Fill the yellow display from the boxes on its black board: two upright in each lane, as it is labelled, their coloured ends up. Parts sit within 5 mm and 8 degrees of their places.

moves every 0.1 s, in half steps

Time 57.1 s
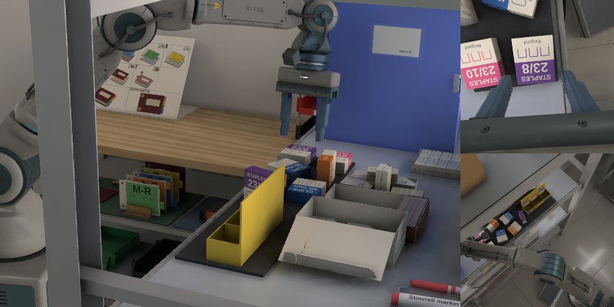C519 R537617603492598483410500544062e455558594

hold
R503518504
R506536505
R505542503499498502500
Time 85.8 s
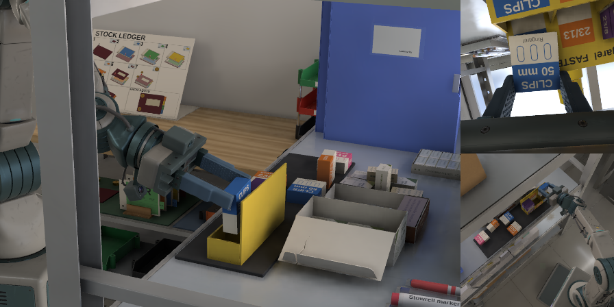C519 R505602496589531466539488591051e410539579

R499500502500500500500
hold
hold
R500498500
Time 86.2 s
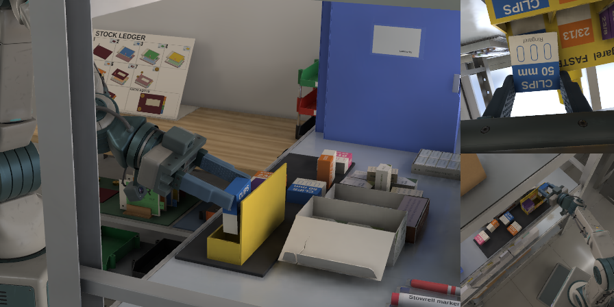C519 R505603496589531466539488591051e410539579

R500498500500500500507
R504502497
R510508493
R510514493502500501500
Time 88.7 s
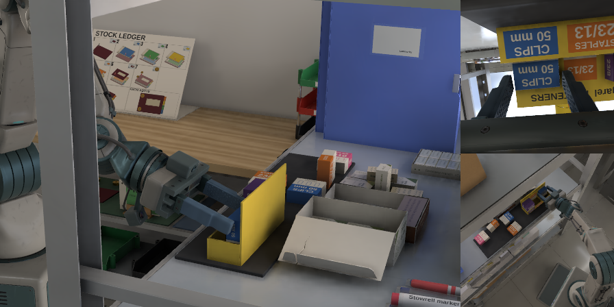C519 R506612496587532463539500592059e413540577

R475476535505520513500
R485472550509528519500
R492468560511530523500
R498470561514530522500
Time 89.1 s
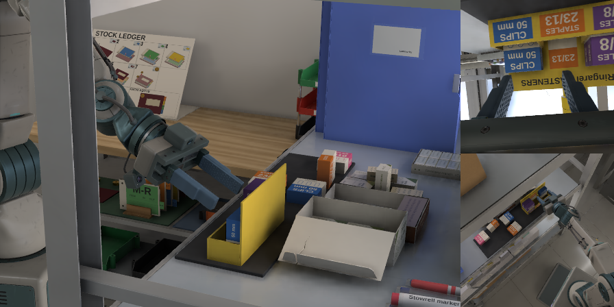C519 R501607504578541453552500586059e403537589

R504474562515526520500
R510478564515526520500
R515480567518528519500
R520484571522528519507
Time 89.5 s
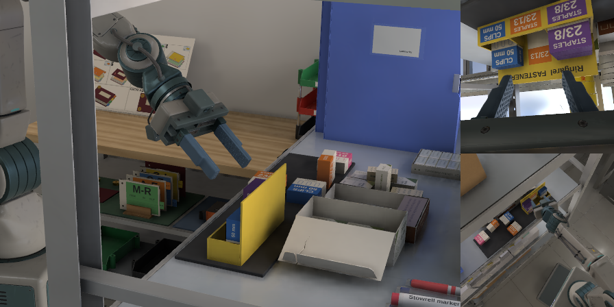C519 R503601517561557444567500574059e398536595

R524490575525528516500
R524496575526530515500
R526504576524532511500
R527510574520534509500
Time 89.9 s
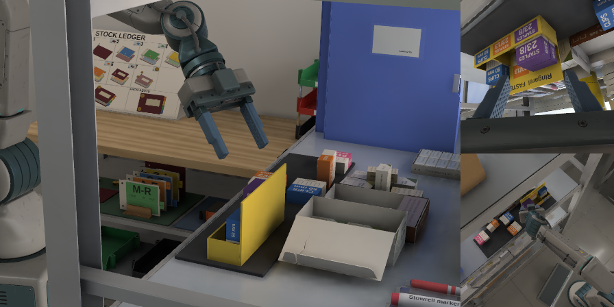C519 R508599534541573445583496556066e403536594

R528516573516536508500
R529520571513538506500
R529526571509540504500e567514485
R528530568505540504500
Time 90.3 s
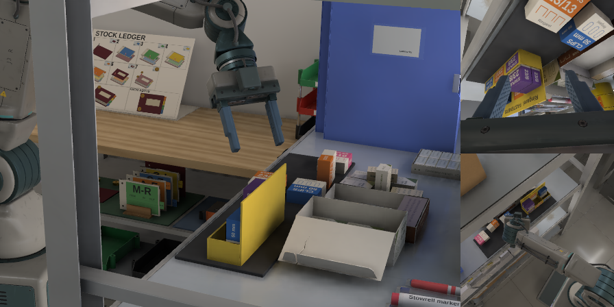C519 R515603549523580444595495532066e415538592

R524534562501542503500
R524534562496540503500
R521536558492540503500
R519536553491540505500
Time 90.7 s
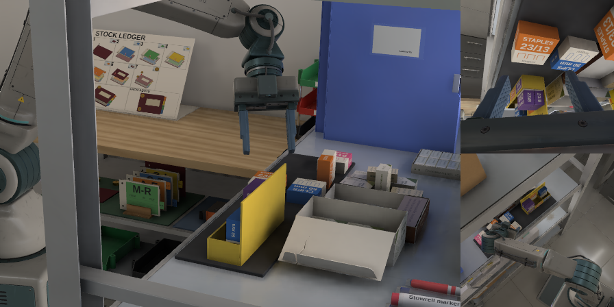C519 R520610562504579439600497503066e431544591

R516534545489538504500
R514530540487536505500
R510524531487536505500
R506516520489530504500
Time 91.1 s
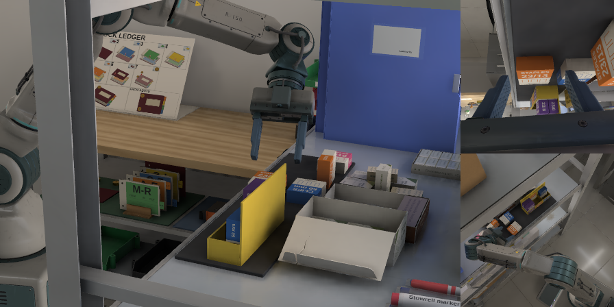C519 R523617570484573434597500477066e447552595

R502508510492518503500
R498504504
R499502502500502500500
R500500500
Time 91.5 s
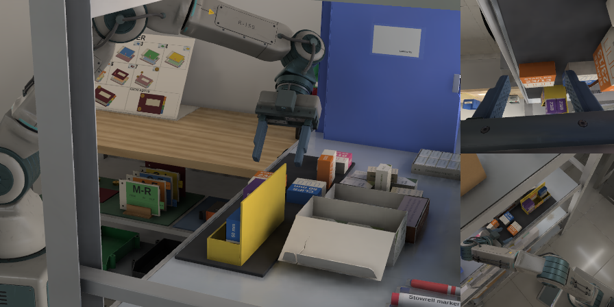C519 R523618572478571433595500469066e451555596

hold
hold
R495512487
R492524474499500502500
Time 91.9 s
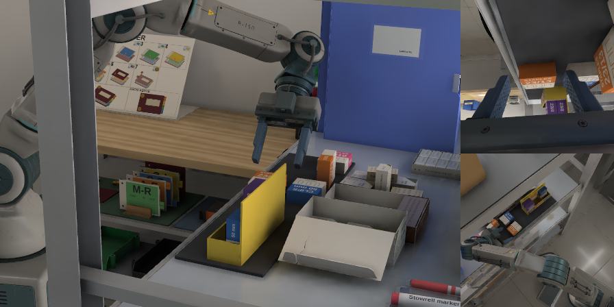C519 R522619570478571433595500468066e451555596

R490528469
R493524477
R495516487
R497508492
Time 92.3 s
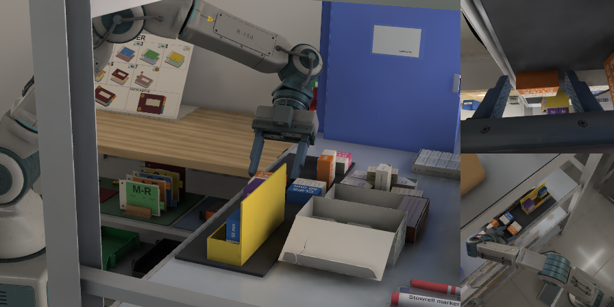C519 R521623566477570433595501468066e451555594

hold
hold
R500500500498500499494
hold
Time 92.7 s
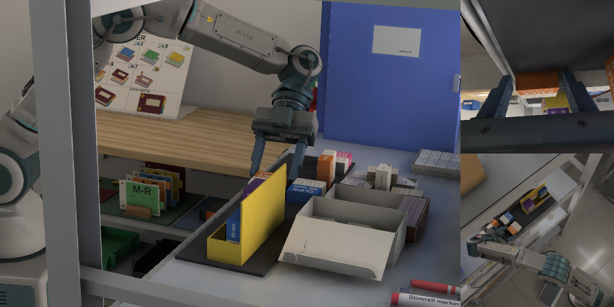C519 R521624566477570432595500468060e451555594

R500500500500500500494
hold
R500500500500500500494
R500500500
